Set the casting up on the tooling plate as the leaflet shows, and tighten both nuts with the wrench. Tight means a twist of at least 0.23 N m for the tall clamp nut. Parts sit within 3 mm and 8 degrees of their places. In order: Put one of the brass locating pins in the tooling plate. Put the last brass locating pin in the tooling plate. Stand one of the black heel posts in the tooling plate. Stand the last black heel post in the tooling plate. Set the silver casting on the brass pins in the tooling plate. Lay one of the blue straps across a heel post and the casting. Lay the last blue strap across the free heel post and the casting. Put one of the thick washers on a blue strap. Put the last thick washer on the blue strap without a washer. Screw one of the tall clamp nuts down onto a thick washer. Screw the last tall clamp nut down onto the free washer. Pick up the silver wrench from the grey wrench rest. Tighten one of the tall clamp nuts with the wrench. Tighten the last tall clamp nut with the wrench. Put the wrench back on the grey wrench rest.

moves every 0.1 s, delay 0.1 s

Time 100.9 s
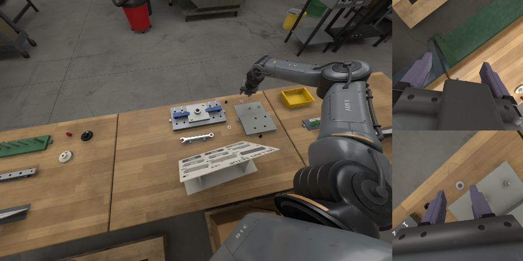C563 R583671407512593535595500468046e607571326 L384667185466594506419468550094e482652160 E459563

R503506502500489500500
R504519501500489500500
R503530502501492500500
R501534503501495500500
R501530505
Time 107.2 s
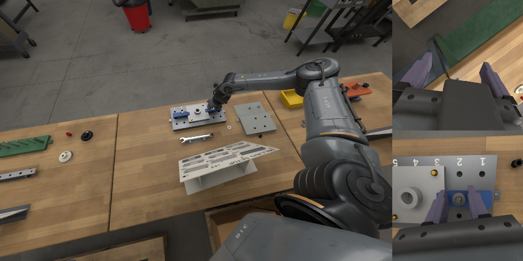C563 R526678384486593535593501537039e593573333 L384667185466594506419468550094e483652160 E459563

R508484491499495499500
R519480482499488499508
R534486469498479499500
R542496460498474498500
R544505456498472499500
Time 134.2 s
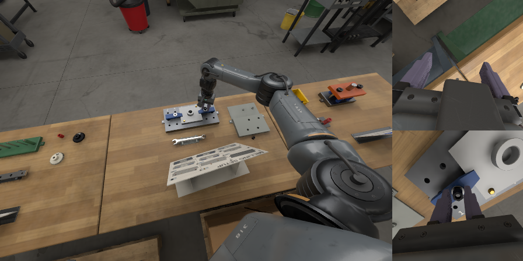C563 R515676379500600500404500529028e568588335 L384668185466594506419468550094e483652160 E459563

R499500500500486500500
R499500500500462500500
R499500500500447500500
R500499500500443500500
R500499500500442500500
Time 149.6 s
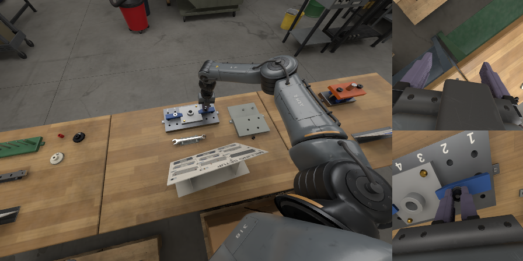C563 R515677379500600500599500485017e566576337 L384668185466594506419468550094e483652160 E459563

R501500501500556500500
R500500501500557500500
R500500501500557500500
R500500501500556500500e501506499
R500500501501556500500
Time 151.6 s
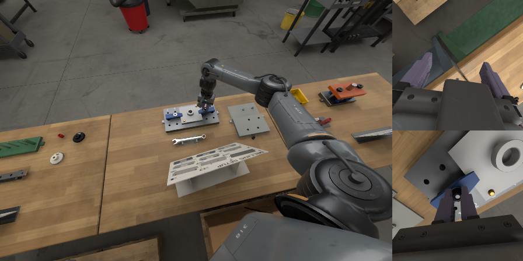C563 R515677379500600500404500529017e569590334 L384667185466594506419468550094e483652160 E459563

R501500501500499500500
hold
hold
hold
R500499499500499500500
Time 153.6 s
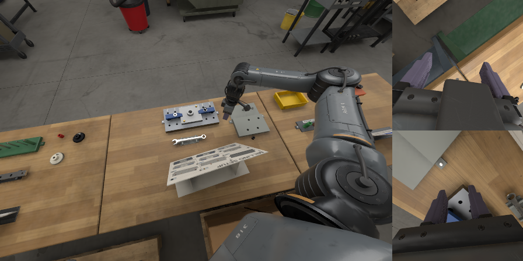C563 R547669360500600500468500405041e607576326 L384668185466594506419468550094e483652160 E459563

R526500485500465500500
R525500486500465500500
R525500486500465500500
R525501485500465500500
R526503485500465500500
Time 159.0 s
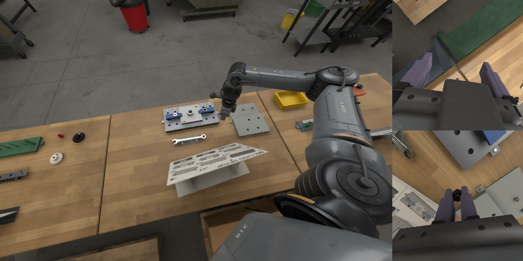C563 R534665357500600500519500598017e594575332 L384667185466594505419468550094e483652160 E459563

R444503522501466500500e440495516
R444505521501467500500e437492511
R445506521500467501500
R450506520500469501500
R458508516500474500500e445501496
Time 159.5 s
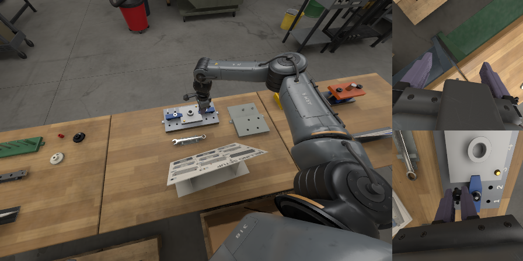C563 R505667368500600500462500592017e566572337 L384668185466594505419468550094e483652160 E459563

R468506512501481500500e456497495
R478503509501487500500e470497493
R490501505500493500500
hold
hold
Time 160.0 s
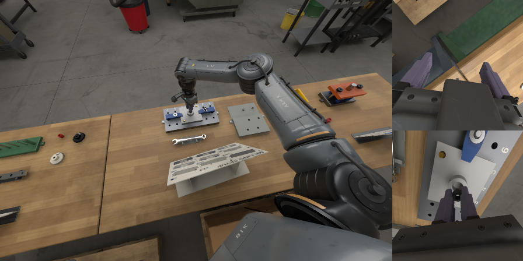C563 R490669374500600500434500575017e545572334 L384668185466594506419468550094e483652160 E459563

hold
B501501500
B505508500
B512521500
B519534500
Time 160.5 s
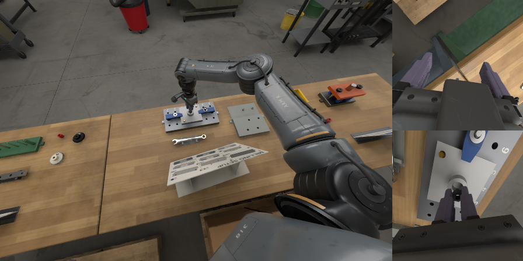C563 R490670374501600500434500575017e545572334 L385668185466594506419468549094e482652160 E459563

B522540501
B521539501
B517530500
B509516499
hold
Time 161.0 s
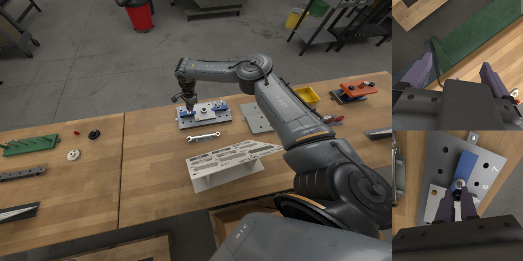C563 R489670374500600500434500575017e545572335 L384667185466594506419468550094e483652160 E459563

hold
hold
hold
hold
hold
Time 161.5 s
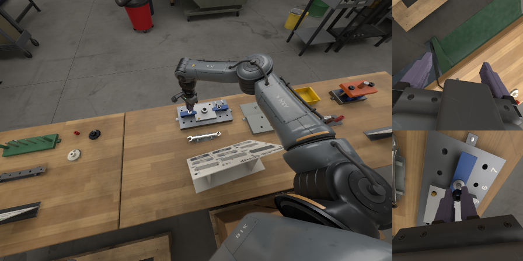C563 R490670374500600500434500575017e545572335 L384668185466594506419468550094e483652160 E459563

hold
hold
hold
R500501500
R500506500
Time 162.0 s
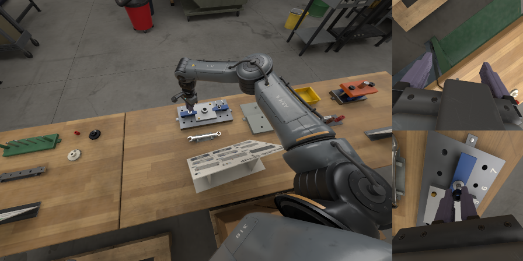C563 R490670374500600500434500575017e545572335 L384668185466594506419468550094e483652160 E459563

R499511501
R499508501
hold
R500500500
hold
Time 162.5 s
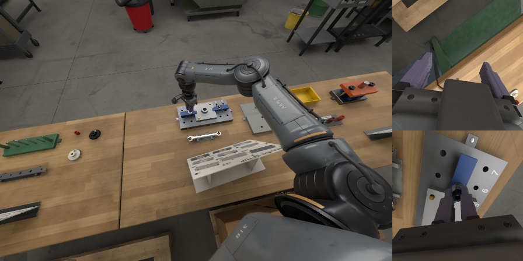C563 R490673374500600500434500575016e544574334 L384668185466594506419468550094e483652160 E459563

hold
R500502500
R500504500501500500500
R500505500
R500505500
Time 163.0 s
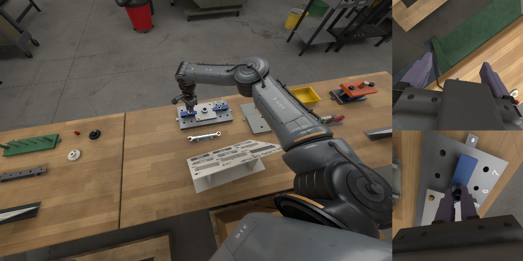C563 R490674374500600501434500575016e544574334 L384668185466594506419468550094e483652160 E459563

R500505500
R499504500
hold
R500501500
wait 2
R500501500500523500500
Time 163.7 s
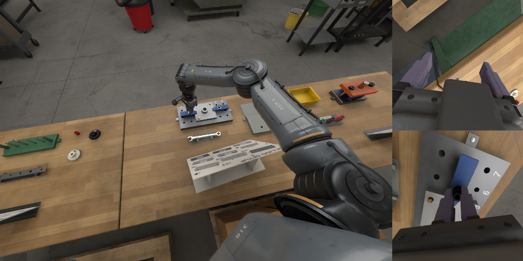C563 R490676374500600501434500575016e543575334 L384668185466594506419468550094e483652160 E459563

R500501500500546501500
R500501499500554501500
R500501499500554500500
R500501499500554500500
R500501499500555501500
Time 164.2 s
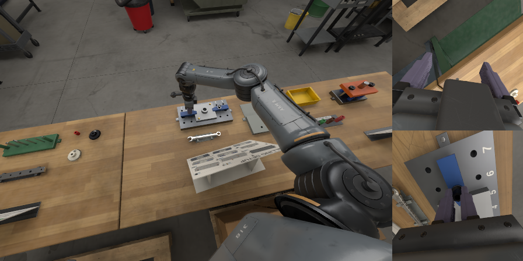C563 R490676374501600501514499599016e544581333 L384668185466594506419468550094e483652160 E459563

R500501499500555501500e503506500
R500501499500554500500
R500501499500554500500e501500499
R500501499500554500500
R500501499500554500500e501500499
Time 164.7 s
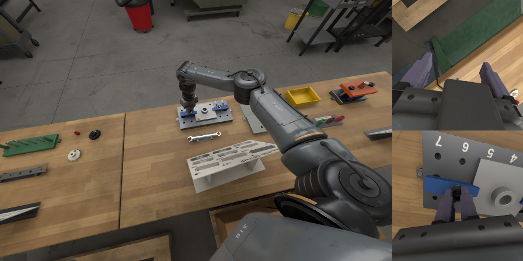C563 R490676374501600500593499537016e544583333 L384668185466594506419468550094e483652160 E459563

R500501499500554501500e502498501
R500501499500554500500
R500501499500555500500e500500500
R499501499500555501500
R499501499500554500500e500500499
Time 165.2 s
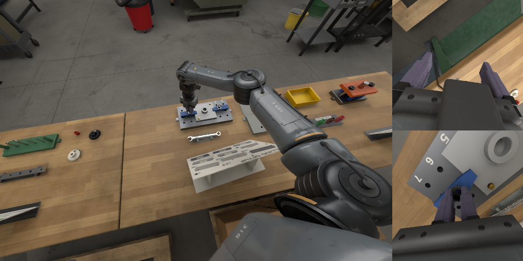C563 R490676374500600500585500447016e544582333 L384668185466594506419468550094e483652160 E459563

R499501499500554500500e500498499
R499501499501554500500
R499501499501554500500e501500500
R499501499500555501500
R499501499500555501500e500500501
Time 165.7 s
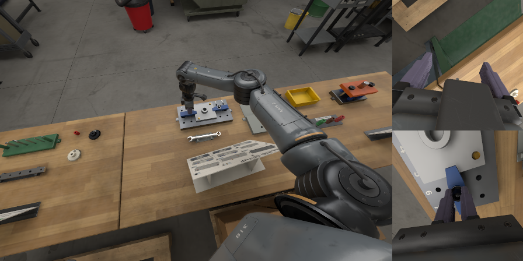C563 R490676374501600500497500400016e544583333 L385668185466594506419468550094e483652160 E459563

R499501499500555501500e501498501
R499501499501554501500
R499501499501554501500e503500501
R499501500500554501500
R499501500500553501500
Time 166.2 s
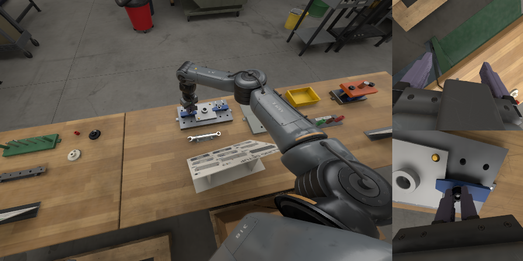C563 R490676374500600501412501453016e545583333 L384668185466594506419468550094e483652160 E459563

R499501500500547501500
R499501500500537501500
R500501500500520500500
R500501500500507500500
hold
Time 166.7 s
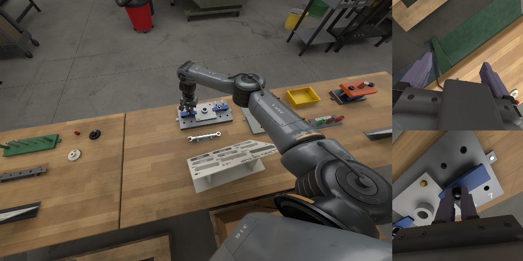C563 R490676374501600500403501525016e545586332 L384668185466594506419468550094e483652160 E459563

hold
R500501500500499501511
hold
hold
R500501500
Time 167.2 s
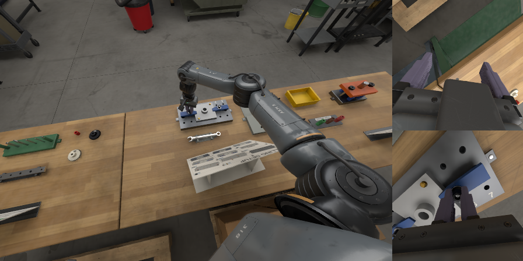C563 R490676374500600500404500526022e545586333 L384668185466594506419468550094e483652160 E459563

R500500500500496500500
R500500500500475500500e499493502
R500500500500453500500
R500499501500444500500
R500499501500442500500
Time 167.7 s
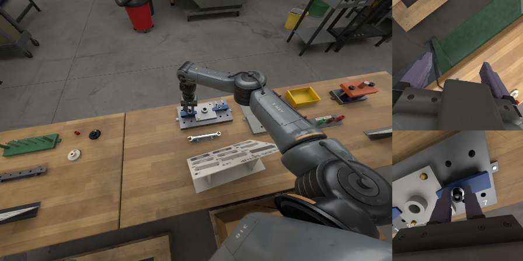C563 R490676374500600500401500489027e545584333 L384668185466594506419468550094e483652160 E459563

R500500500500441500500
R500500499501442500500e499488502
R500500499501442499500
R500500501500441499500
R500501500499441500500
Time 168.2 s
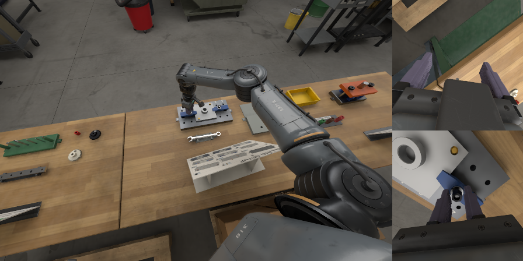C563 R490677374500600501467501406027e544579334 L384668185466594506419468550094e483652160 E459563

R499499500500442500500e497487501
R500500500500442500500
R500500500500442500500
R500500500500442500500
R500499500500442500500
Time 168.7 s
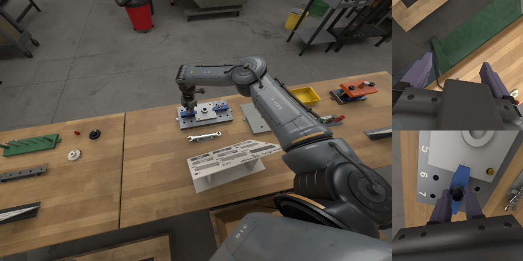C563 R490677374500600500571500429027e542573334 L384668185466594506419468550094e483652160 E459563

R500499500500441500500e498493499
R500500500500441500500e500500500
R500501500500441500500e500500499
R500500500501442500500e501500501
R500500500501442500500e500500500 Le500500500
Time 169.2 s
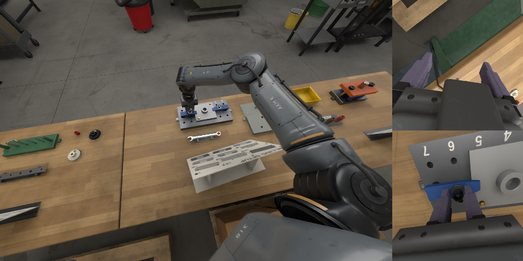C563 R490677374500600500590500544027e541570333 L384668185466594506419468550094e483652160 E459563

R501501501500442499500e498500500
R500500499500442499500e500501500
R499498500500443500500e502501501
R500500501500450500500e503507502
R500500500500460500485e503507502
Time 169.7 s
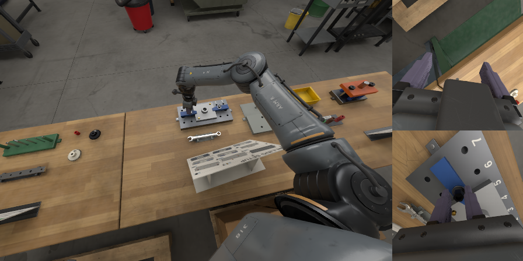C563 R490676374500600501512499599027e541570333 L384668185466594506419468550094e483652160 E459563

R501501500500477500500
R500500500
hold
hold
hold
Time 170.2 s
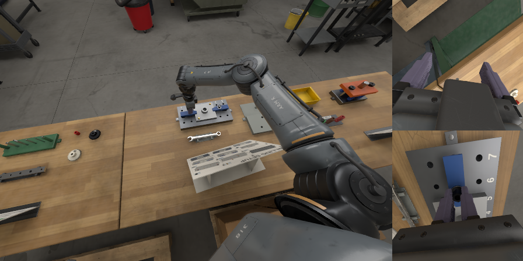C563 R490677374500600501475499597017e542572334 L384668185466594506419468550094e483652160 E459563

R500500499499504500500
R500500499499525500500
R500500499500547500500
R500500499500556500500
R500500499500559500500
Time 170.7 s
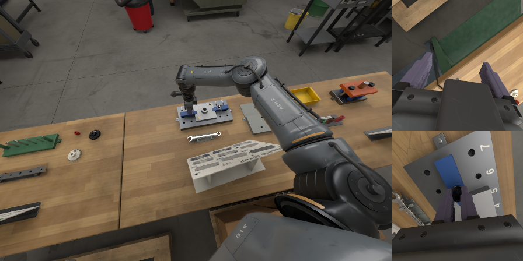C563 R490677374500600501511499599017e543574334 L384668185466594506419468550094e483652160 E459563

R500500499500559500500
R500500499500559501500
R500500499500559501500
R500500499500559500500
R500500499500559500500
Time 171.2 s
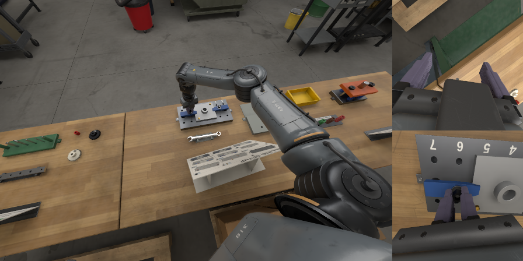C563 R490677374500600501598499522017e544582333 L384668185466594506419468550094e483652160 E459563

R500500499500559501500
R500500499500559501500
R499500499500559500500
R499500499500559500500
R499500499500558501500e502505499
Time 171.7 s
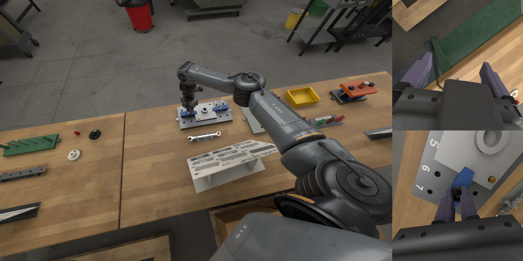C563 R490677374501600501562500421017e545587332 L384668185466594506419468550094e483652160 E459563

R499500499500559501500
R499500499500559501500
R499500499500558501500
R499500499500558501500e503503500
R499500499500559501500e502499501
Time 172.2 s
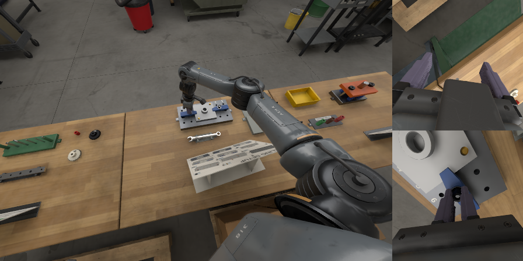C563 R490677374500600500466500406017e545590332 L384668185466594506419468550094e483652160 E459563

R499500499500559501500
R499500499500558500500e500499500
R499500499500557500500
R499500499500550501500
R500500500500539500500
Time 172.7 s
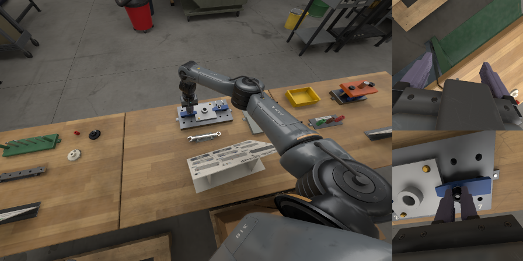C563 R490677374500600500400500498017e545591332 L385668185466594506419468550094e483652160 E459563

R500500500500522500500
hold
R500500499500501500500
hold
hold
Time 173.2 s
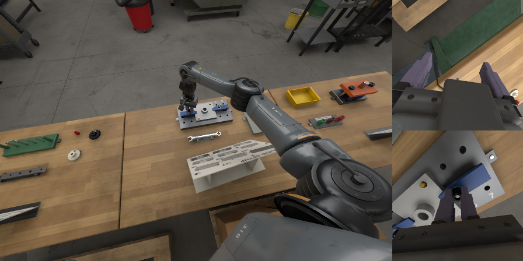C563 R490677374500600500403500526017e545591331 L384668185466594506419468550094e483652160 E459563

R500500500500500500511
hold
hold
hold
hold
R500500500
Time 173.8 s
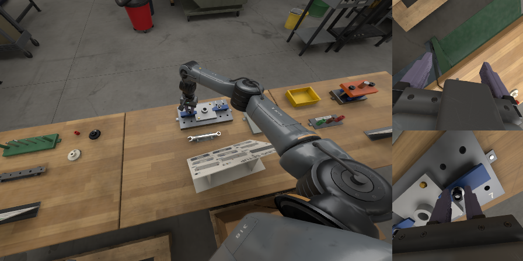C563 R490677374500600500404500526028e545591331 L384668185466594506419468550094e483652160 E459563

R500500500500496500500
R500500500500475500500e502494501
R500500500500453500500
R500500500500443500500
R500500500500442500500
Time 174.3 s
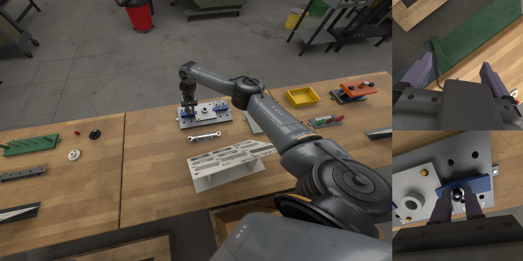C563 R490677374500600500402500478028e545590332 L384668185466594506419468550094e483652160 E459563

R500499500500442500500
R500500500500441500500
R500500500500441500500e498489503
R500500500500442499500
R500499500500442499500e497484501
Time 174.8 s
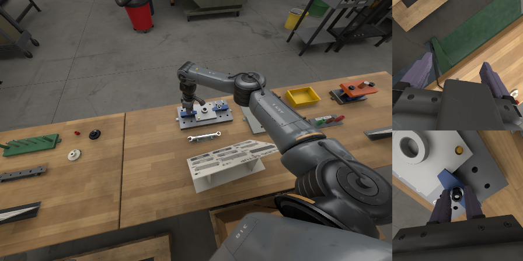C563 R490677374500600500478500403028e545585333 L384668185466594506419468550094e483652160 E459563

R500500500500442500500
R500500501500442500500
R500500500500442500500
R499499500500441500500
R500500500500441500500
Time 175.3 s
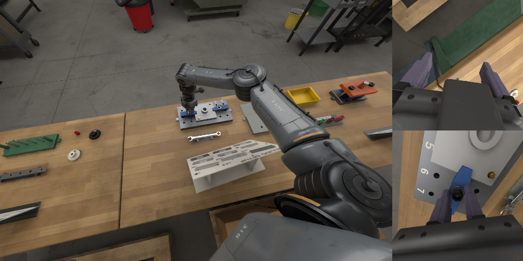C563 R490677374500600500585500447028e544578334 L384668185466594506419468550094e483652160 E459563

R500500500500442500500
R500500500500442499500
R500500500500442499500
R499500500500441500500e495485499
R500500500500441500500
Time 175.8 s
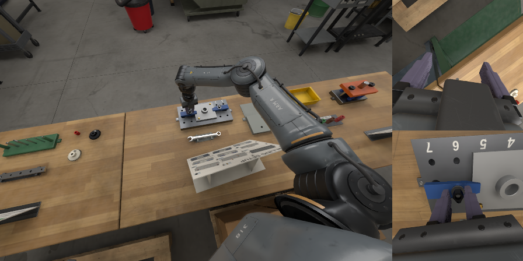C563 R490677374501600500584499554028e541571333 L384668185466594506419468550094e483652160 E459563

R500499500500442500500e499494500
R500500500500442500500e502503502
R501500500500443500500e504503501
R501500500500451500500e504506502
R500500500500461500485e503507501
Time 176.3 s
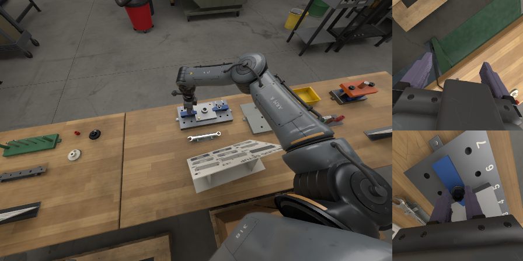C563 R490677374500600501502499600028e541570334 L384668185466594506419468550094e483652160 E459563

R500501500500477499500
hold
hold
hold
hold
R500499500500504500500
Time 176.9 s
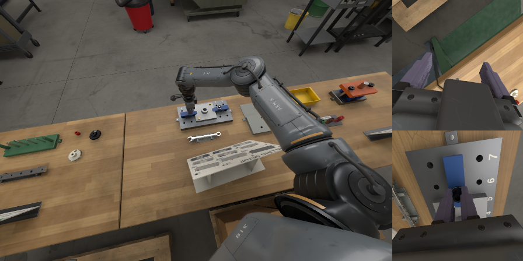C563 R489678374501600501474499597017e541573333 L384669185466594506419468550094e483652160 E459563

R500500500500525501500
R500500500500547501500
R501500499500556500500
R501500499500559501500
R500500499500559501500
